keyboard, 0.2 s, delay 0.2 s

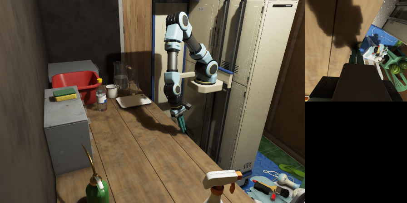R 178 657 1019, 30 95 -9, 74 -17 65, 3. Camera 676, 0 43 90, 100 -1 0

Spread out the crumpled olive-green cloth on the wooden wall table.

> z2
